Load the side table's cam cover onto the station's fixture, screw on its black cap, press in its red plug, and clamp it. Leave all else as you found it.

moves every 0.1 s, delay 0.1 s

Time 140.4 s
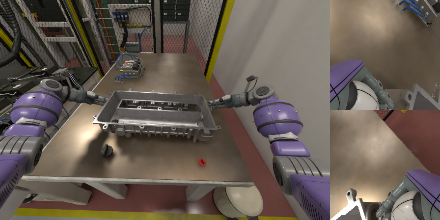C545 R559600366406532509530568567000t515549622i522555627m504551625r488551622e582580271 L415598370595532504526432431000t515453622i521446626m504450625r488449622e400569280 E503545

R496490505510504489500t501506498i499487496m500498499 L501494506509497507500t502493497i499511496m501503498r499499500
R489487505512504487500t500491503i500502500m499511503r498513503 L507493506511496508500t501508503i500497501m500489503r498487503
R488486504513504487500t499461505i501529502m499531504r499531505 L508492505511496508500t500537505i502469503m499469505r498466504
R488487504513504487500t499445502i502545499m499550501r499550500 L509491505511496509500t499554502i502453499m499450501r499454501
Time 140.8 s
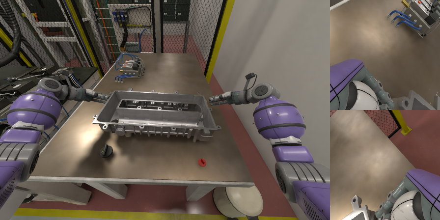C545 R558596368413544520543552574000t515544624i522555627m504557627r487559624e583582268 L415596373590541512535444425000t515457624i522444627m504444627r486441624e399571276 E503545

R489487504513504487500t500451498i499544497m501538499r501540497 L509492505511496509500t500548497i499461497m501461498r501465498
R489487504512504487500t501472495i498527495m501522497 L510492504511496509500t501531495i498475495m501479497r502482497
R490487503512505487500m501510497r501508497 L510492503512496510500m501489497r501489497
R490487501512505487500 L507490502512496510500t500504499r501493498
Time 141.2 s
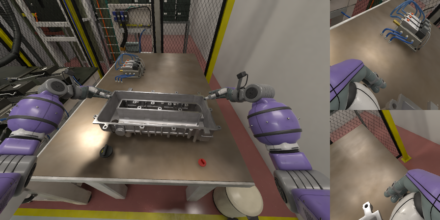C545 R554591370424556534555528578096t515490623i521603625m504602627r487605623e582585265 L418593375583550524546463420096t515511623i521399626m504399627r487399623e397575270 E503545

R489487500512504486500m500503499 L507491501512496510500
R490487500512504487500i500501500r500501500 L507490500511495510500
R491487500512505487500 L507490500511495511500t500499500
R491487499511505486500 L508489499512495512500
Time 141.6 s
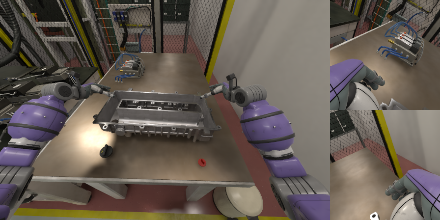C545 R550586371439562549564502577096t515488623i521605624m504606625r487607621e580588262 L421589376572557539556485418096t515513623i521395625m504394625r488393622e397579265 E503545

R490486498511505486500 L509489498512496512500
R490486496511505486500 L509488497512495512500
R490486495511505486500 L509487496512495512500
R490486494510505486500 L510487494512495513500
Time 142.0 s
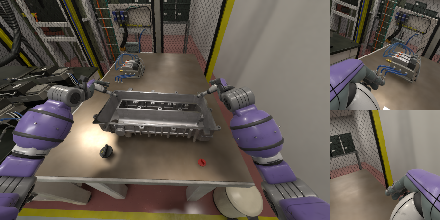C545 R547580370456564563567476570096t515488623i521604625m504606625r487607622e576592261 L424584376558561554562509422096t515512623i521395625m504394625r488393622e398583261 E503545

R489486493510505486500 L511486493512495514500
R488486492510505486500e491506496 L512486492512495514500
R488486492510505487500 L512486491512494513500
R488486491509504487500 L513486490511494513500
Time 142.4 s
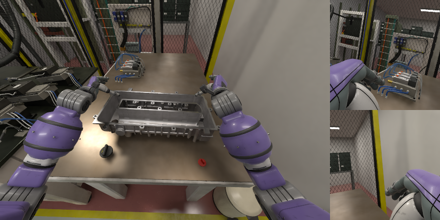C545 R543574368475561575565453560096t515488623i521604625m504606625r487607622e571595259 L428578373542560568563535431096t515512623i521395625m504394625r488393622e403589257 E503545

R487488489509504488500 L514487488511495514500
R487488487509504488500 L515486487511495514500e516513491
R487488486508504488500 L516487486511495514500
R487488485507504488500 L516486484511494515500
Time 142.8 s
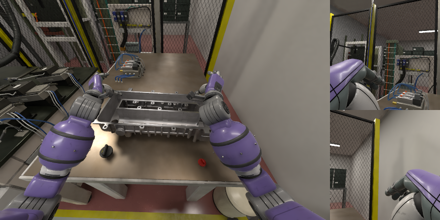C545 R539569363490554584558435549096t515488623i521604625m504606625r487607622e567598257 L433572368524555580559557443096t515512623i521395625m504394625r488393622e411596254 E503545

R486489484507504489500 L516486483510494515500
R487490482507504490500 L516487481510495515500
R488491481507504490500 L516488480510495515500
R489493479506504490500e499504492 L515489478510495515500
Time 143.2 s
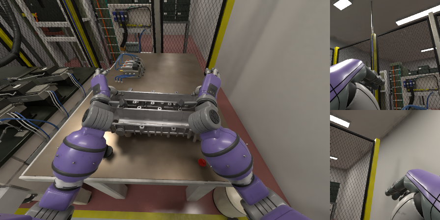C545 R534564356503546589549422539096t515488623i521604625m504606625r487607622e563600255 L439566361506545589548577458096t515512623i521395625m504394625r488393622e419601249 E503545

R490494478506503490500 L514489477510495515500
R492496476505502490500 L513491475510495516500e510507478
R494499475504502490500 L512493473509496516500
R494501472504502491500 L511494471509496516500
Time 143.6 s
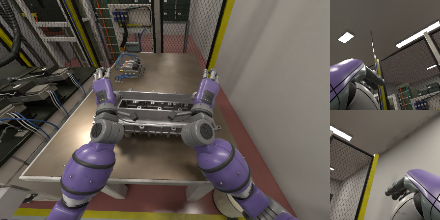C545 R530561347513537592538413530096t515488623i521604625m504606625r487607622e563602250 L444562351491532594531591473096t515512623i521395625m504394625r488393622e426605241 E503545

R494503469504502492500 L511496468509497516500
R495507465503501492500 L511500463509497516500e497500464
R495511462502499491500 L512503460508498516500
R493518458500497491500e521499465 L514509456506501516500
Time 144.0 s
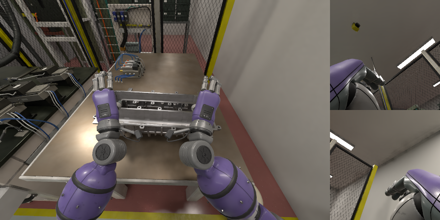C545 R528563333519531593527407525096t515488623i521604625m504606625r487607622e565604241 L448560336480516597510598485096t515512623i521395625m504394625r488393622e427606228 E503545

R492524457499495492500e523495463 L514516455504503515500
R490533462497493494500e525492464 L514528460500506510500
R488539471496491495500e524490471 L513537469496509505500
R487542484496489495500 L511542482491511500500
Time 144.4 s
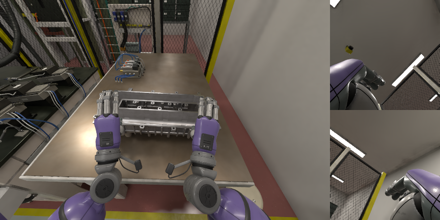C544 R524574316514531594515406529096t515488623i521604625m504606625r487607622e575602226 L455568319484510598491599488096t515512623i521395625m504394625r488393622e416600211 E503545

R487542494496488496500 L510545492488511496500
R488536501496490497500 L508541501488510494500
R489530505497491498500 L506536505489508494500
R491523507499493498500 L505528507490507495500
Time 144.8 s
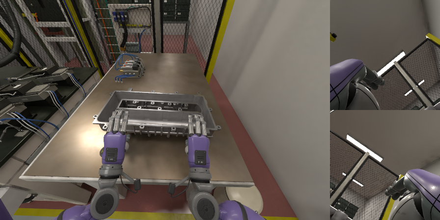C545 R518590314502535593505407535096t515488623i521604625m504606625r487607622e581599221 L459586316500525597494597475096t515512623i521395625m504394625r488393622e408595207 E503545

R493518507499494499500 L504523507492505496500
R495514505499496499500 L503517506494503497500
R496509504 L502512504496502498500
R498504502500499500500
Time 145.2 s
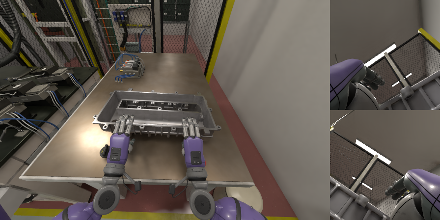C545 R515598316496536593500407536096t515488623i521604625m504606625r487607622e582598223 L461596318508535593497594465096t515512623i521395625m504394625r488393622e407595209 E503545

L500502500499501499500
hold
R500500500
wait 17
R499504502 L500504502
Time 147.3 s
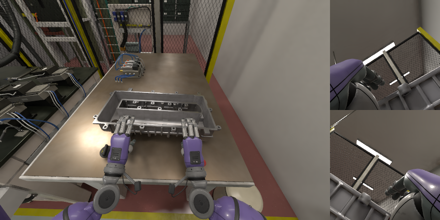C545 R515598317495536593500407536096t515488623i521604625m504606625r487607622e582598224 L461597319509536593498593464096t515512623i521395625m504394625r488393622e407595209 E503545

R498508504500501499500 L501508504500499501500
R497511506 L502511506
R498512509500502499500 L503511508500499501500
R498510514 L502510513
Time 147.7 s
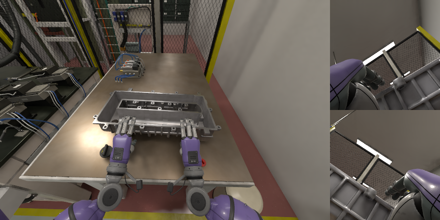C545 R514602319496536593500407536096t515488623i521604625m504606625r487607622e580599225 L462600320508536593497593464096t515512623i521395625m504394625r488393622e408596210 E503545

R499506518500501499500 L501506518
R500503519 L501502519
R500501518 L501501518
R501500516e499500513 L500500515
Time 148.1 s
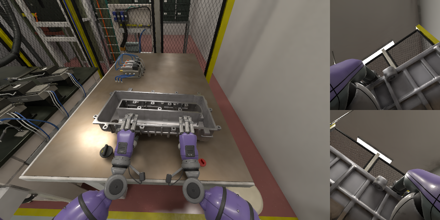C545 R514604326498536593499407536096t515488623i521604625m504606625r487607622e577601229 L463602328508536593497593464096t515512623i521395625m504394625r488393622e411599216 E503545

R501500513 L500500513
R500500510 L500500510
R500499507 L500500507
L500500503
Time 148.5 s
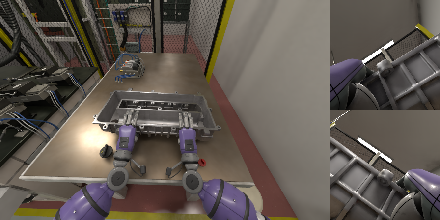C545 R514604331498536593499407536096t515486622i521604625m504606625r487607622e576601233 L463602333508536593497593464096t515512623i521395625m504394625r488393622e412600220 E503545

Rt500503501
hold
R500500501t500504501
Rt499505501
Rt499505501 Lt500498501
Rt499504501
Rt499503501 Lt500497501
hold
Rt500504501 Lt501495501
Rt500506501
Lt500496501
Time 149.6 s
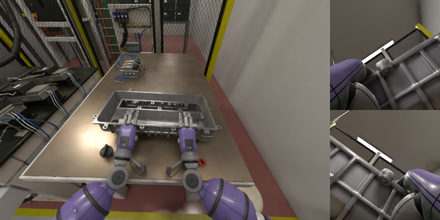C545 R514604331498536593499407536096t515488623i521604625m504606625r487607622e576601233 L463602333508536593497593464096t515512623i521395625m504394625r488393622e412600220 E503545

Rt500503500 Lt500496501
Lt500496501
hold
Rt499502501
Lt500497500
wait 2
Lt500499501
Lt500499500
hold
Lt500498501
hold
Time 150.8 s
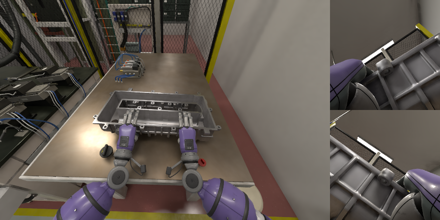C545 R514604331498536593499407536096t515489623i521604625m504606625r487607622e576601233 L463602333508536593497593464096t515510623i521395625m504394625r488393622e412600220 E503545

Lt500499500
hold
Rt500507502i500495500m500495500r500495500 Lt500493502i500505501m500505500r500504500
Rt500506502i500495501 Lt499495502i500505501m500506500r500505500
Ri500497500m500495500r500495500 Lm500506500
Rt500506502i500502499m500495500r500495500 L500499501t500496501i500499499m500506500r500504500
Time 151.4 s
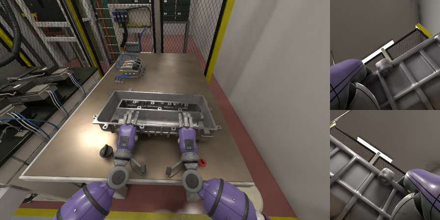C545 R514604331498536593499407536096t515489623i521598627m504602625r488603622e576601233 L463603333508537593497593464094t515509623i521402627m504398625r488397622e412600220 E503545

Rm500495500r500495500 Li500497498m500506500r500504500
Rt500506501m500495500r500495500 Li500492498m500506500r500504500
Rt500506502i500509498m500495500r500495500 Lm500506500r500504500
Rm500495500r500495500 Lm500505500r500504500
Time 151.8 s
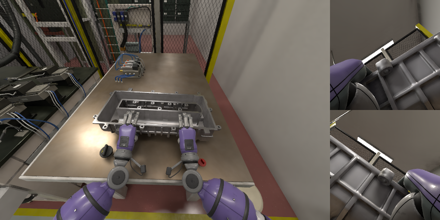C545 R514604331498536593499407536093t515488623i521595627m504596625r488597622e576601233 L463602333508536593497593464090t515510623i521403627m504405625r488402622e412600220 E503545

Rm500495500r500495500 Lm500505500r500504500
Rt500506502m500495500r500495500 Lm500505500r500504500
Rt500502500m500495500r500495500 Lm500505500r500505500
Rm500495500r500495500 Lm500505500r500505500
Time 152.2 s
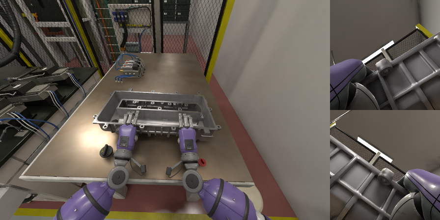C545 R514604331498537593499407536095t515486622i521602625m504590625r488590622e576601233 L463602333508536593497593464090t515509623i521397625m504412625r488407622e412600221 E503545

Rt500502501m500495500r500495500 Lm500505500r500505500
Rm500495500r500495500 Lm500505500r500505500
Rm500495500r500495500 Lm500505500r500505500
Rm500495500r500495500 Lm500505500r500505500
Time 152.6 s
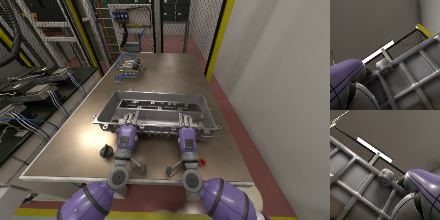C545 R514604331498536593499407536094t515484622i521602625m504584625r488584622e576601233 L463602333508536593497593464088t515510623i521397625m504418625r488413622e412600220 E503545

Rm500495500r500495500 Lm500505500r499505500
Rm500495500r500495500 Lm500505500r499505500
Rm500495500r500495500 Lm500504500r500505500
Rm500495500r500495500 Lm500504500r500505500
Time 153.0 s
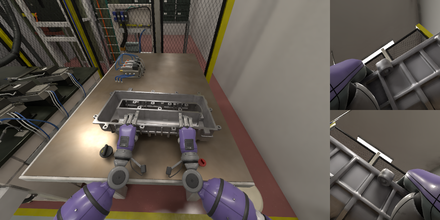C545 R514604331498536593499407536091t515484622i521602625m504577625r488578622e576601233 L463602333508536593497593464084t515510623i521397625m504425625r487420622e412600221 E503545

Rm500495500r500495500 Lm499504500r500505500
Rm500495500r500495500 Lm499504500r500505500
Rm500495500r500495500 Lm500504500r500505500
Rm500495500r500495500 Lm500504500r500505500
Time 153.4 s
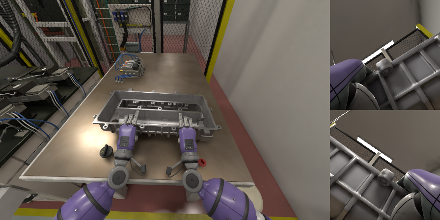C545 R514604331498536593499407536088t515484622i521602625m504571625r488571622e576601233 L463602333508536593497593464082t515510623i521397625m504430625r487426622e413600221 E503545

Rm500495500r500495500 Lm500504500r500505500
Rm500495500r500495500 Lm500504500r500505500
Rm500495500r500495500 Lm500504500r500505500
Rm500495500r500495500 Lm500504500r500505500
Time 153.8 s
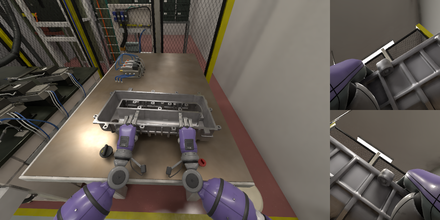C545 R514604331498536593499407536085t515484622i521602625m504565625r488565622e576601233 L463602333508536593497593464079t516510623i521397625m504435625r487432622e413600220 E503545

Rm500495500r500495500 Lm500505500r500505500
Rm500495500r500495500 Lm500505500r500506500
Rm500495500r500495500 Lm500505500r500506500
Rm500495500r500495500 Lm500505500r500499500
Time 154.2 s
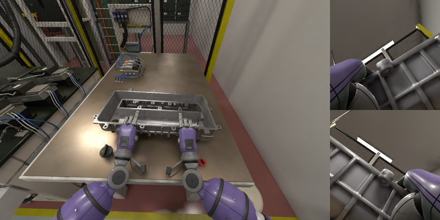C545 R514604331498536593499407536081t515484622i521602625m504558625r488559622e576601233 L463602333508536593497593464076t516510623i521397625m504440625r487439622e413600220 E503545

Rm500495500r500495500 Lm500505500
Rm500497500r500498500 Lm500505500
Rt500514504i500496501m500499499r500520500 Lt499491502i500501501m500501500r500494500
Rt501532506i500486503m500495496 Lt500471503i500512503m501504497r500488500
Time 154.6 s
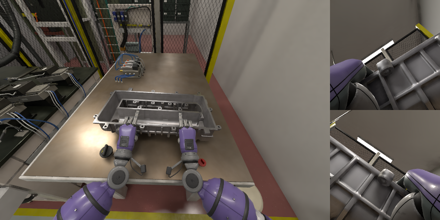C545 R514604331498536593499407536078t515484622i521602625m504553625r488553622e576601233 L463602333507536593497593464073t516509623i521397625m504447625r487438622e413600220 E503545

Rt502550503i500476503m500491494 Lt501453499i499523504m501509494
Rt502552500i500478502m501490494 Lt503446495i499527503m501512493r500495499
Rt502550499i500485501m501494497 Lt503448494i499518501r500498500
Rm500499500 Li500509500r500501499
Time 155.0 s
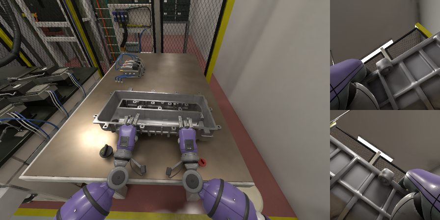C545 R514605331498537593499407537057t515494624i521587629m505545620r488574622e576601233 L463603333508537592497593463055t516503625i520414629m505450622r487427622e413600220 E503545

Rm499501501 Li500505500m499505498r500503499
Lm499505499
hold
R500496502 L500496501m501505498r500498501
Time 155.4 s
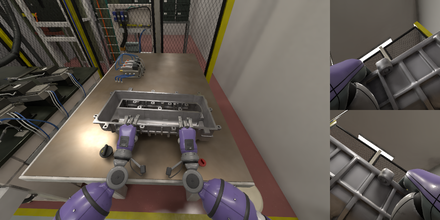C545 R514605331498539592500408539056t515495625i521586629m504546621r488574622e576601233 L463603333508539592496592461052t516502625i520418629m504451622r487429621e413600220 E503545

R500494503502500499500 L500494502502500499500
R500492504500500499500t501548499m500500501 L500492503501500499500
R500489504499500499500 L500490503499499499500
R500487504499500499500 L500489503498499499500m500505499
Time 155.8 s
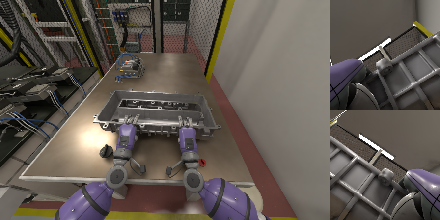C545 R514604331498540592499408540056t515495625i521586629m504546621r488574622e576601233 L463603333508540591496592460053t516502625i520418629m505451622r487427622e413601219 E503545

R500486504498500499500 L500488503497499499500
R500486505496500498500 L499487504496499499500e509503498
R500483504495500498500 L499487504495500498500e506503501
R500482504494500498500t502548499i499490500 L499485503494500498500e499500507
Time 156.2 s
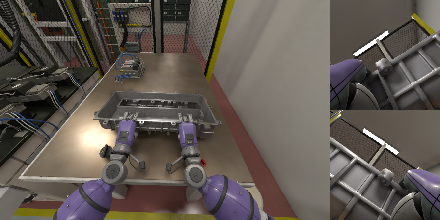C545 R514601333498547588498412547057t514495625i521586629m504547622r488574622e576601233 L462601335507547588498588453053t516502625i520418629m504450623r487427622e417602218 E503545

R500480504494500498500 L499484503493500498500
R499477504493499498500t502549499i500487500m501495497 L499482503492499498500
R499476503491499499500 L499478501491499499500
R500477503491499500500m500497497 L499476501491500499500
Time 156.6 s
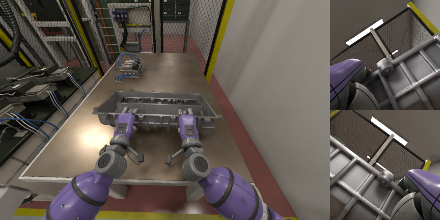C545 R514596335500559581497419558054t516495625i520581629m505545621r488574622e576600238 L462596337508559581499581441052t515501625i520418629m504450623r487427622e412600225 E503545

R499477501491499500500 L499476500492500499500t503450493i500510500m501508495
R499477500491499500500 L500477499492500499500
R500478499491499500500 L500478499493500499500
R500481500492499500500 L500480500493500500500
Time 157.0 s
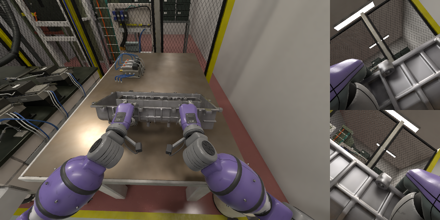C545 R514589336499571571497429571051t517495625i521580629m505542618r488574622e575598246 L462590338508572569499570428048t515500625i521421629m505452621r487427622e405596237 E503545

R500484501492500500500 L499481500494499500500
R499486500493500500500 L499482500495499499500
R499488499495499500500 L499483499497500499500
R499491499496499500500 L499484499498500500500
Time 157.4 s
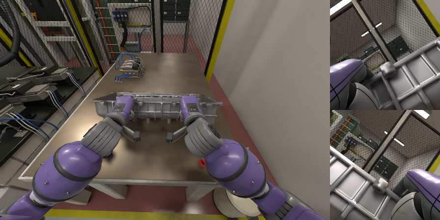C545 R514583337499580561497439580048t516498626i521580629m505543619r488574622e573596254 L462586339507580559499560420046t515498625i521422629m506453621r487427622e405594247 E503545

R500492499498500499500t502546497i500489499m500495499r500498500e501495509 L499487500498500500500e498495512
R500496500499500499500t503551488i500481492m501485495r500494500e502497505 L500489500e499496510
Rt503549486i500482491m501482492r500489500e502500500 Le500498505
Ri499489493m500480489r500487500
